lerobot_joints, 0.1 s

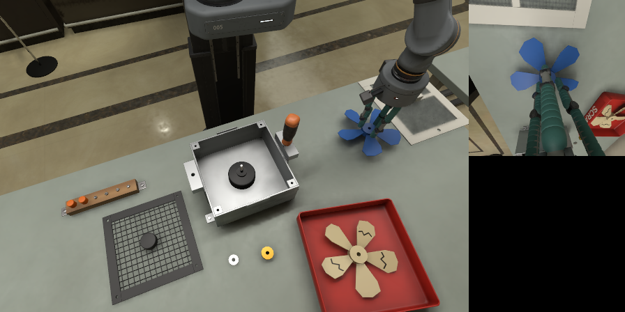R joints -92 60 57 91 -9 36 -123, 408 375 48, 0 0 -100, 56 83 1, 37. Torso joints 871. Base. Camera 807 -63 687, -50 4 -86, 15 99 -4
{"j1.pos": -91.8, "j2.pos": 60.2, "j3.pos": 57.2, "j4.pos": 91.3, "j5.pos": -9.0, "j6.pos": 36.2, "j7.pos": -123.5, "grip.pos": 29, "t1.pos": 870.6, "forward.pos": 0.0, "left.pos": 0.0, "turn_left.pos": 0.0}

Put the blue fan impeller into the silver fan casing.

{"j1.pos": -91.5, "j2.pos": 61.0, "j3.pos": 49.7, "j4.pos": 93.7, "j5.pos": -10.6, "j6.pos": 42.2, "j7.pos": -125.3, "grip.pos": 22, "t1.pos": 870.4, "forward.pos": 0.0, "left.pos": 0.1, "turn_left.pos": 0.0}
